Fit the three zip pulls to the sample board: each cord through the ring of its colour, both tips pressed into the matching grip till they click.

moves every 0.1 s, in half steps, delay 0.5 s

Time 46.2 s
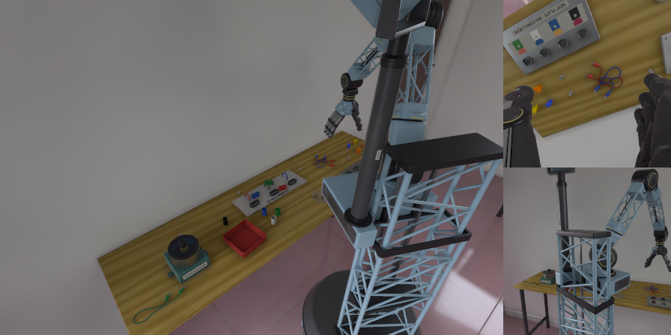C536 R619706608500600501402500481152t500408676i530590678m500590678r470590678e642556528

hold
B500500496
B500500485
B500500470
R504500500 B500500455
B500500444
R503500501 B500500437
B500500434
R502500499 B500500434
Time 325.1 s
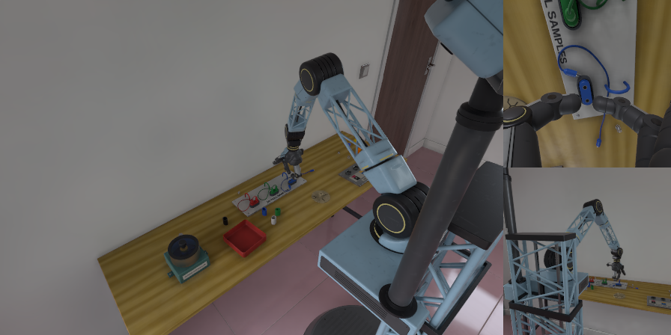C536 R543750568497600505459494591015t500480657i530624658m500518660r470624657e556590495

R497506488490590488500
R497506488490588485500
R497506488492588484500
R495508489492586481500
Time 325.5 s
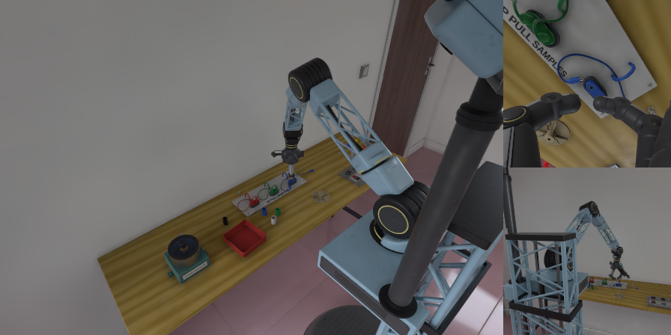C536 R542749566500600497516503599016t500479658i530624658m500518660r470624657e547593492

R497506488493584478500
R498506489493580478500
R496504491496562483500e468538492
R498504494497542488500e477528494
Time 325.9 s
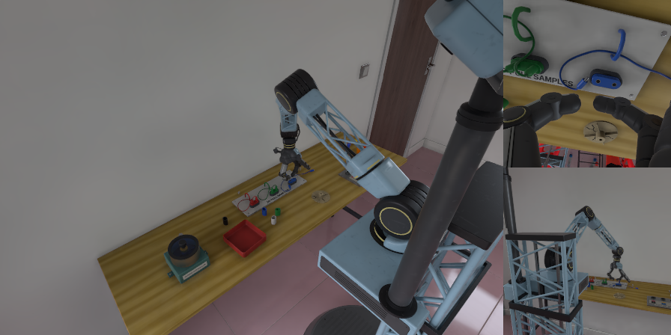C536 R541751563504599487575506566016t500479658i530624658m500518660r470624657e535601489

R500502496498522494500
hold
hold
hold
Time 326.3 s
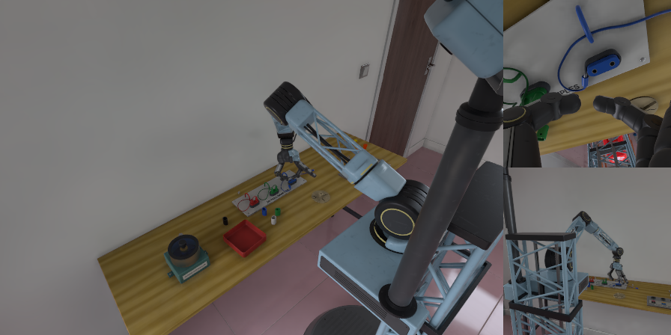C536 R541752560508597478599494511016t500479658i530624658m500518660r470624657e526611487

R500508500
R501520497
R502534496
R501540497
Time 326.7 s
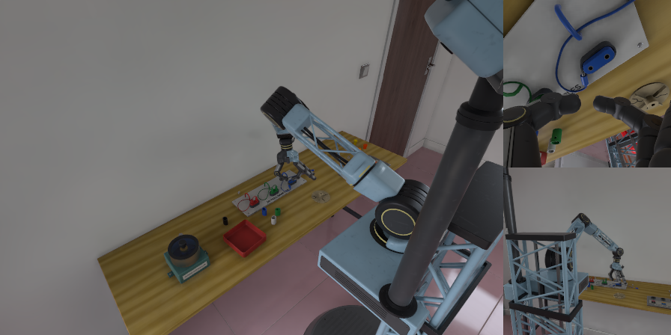C536 R541752559509597476599490497016t500479658i530624658m500518660r470624657e523615486

R501536497
R500530500
R500522500
R500516500
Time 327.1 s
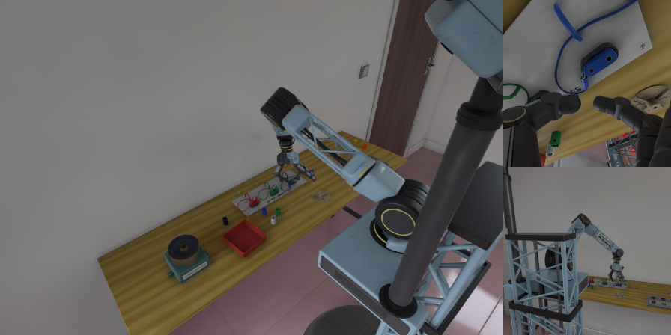C536 R541755559509597476600490497016t500479658i530624658m500518660r470624657e523616486

hold
hold
R502500499
hold
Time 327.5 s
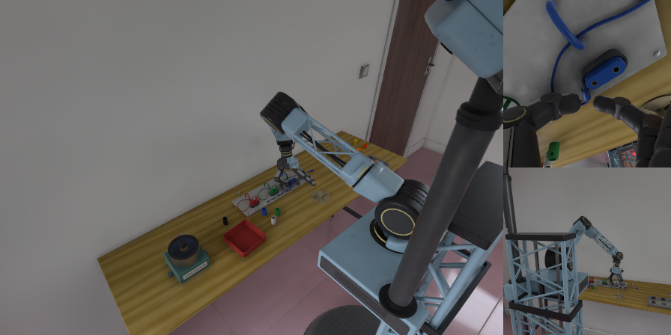C536 R541763559509597476600490498016t500479658i530624658m500518660r470624657e522620489

R500500500
hold
Rt500504500i500501499m500496500
Rt500505500m500495500
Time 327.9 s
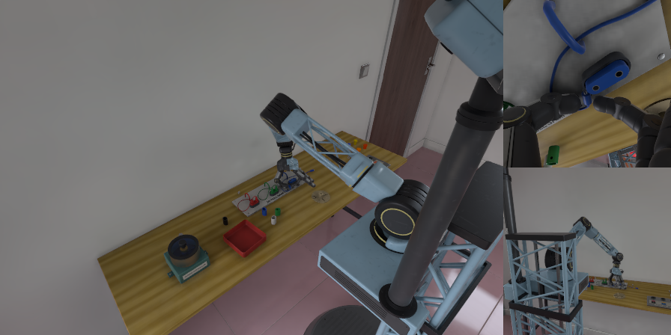C536 R541764559509597476600491497016t500479658i530624658m500518660r470624657e522622489

Rm500495500
Rt500504501m500495500
Rt500503501m500495500
Rt500499500m500498499
Rt500500498i500499500m500496497r500498502
Rt500501497i500495504m500495496r500493506
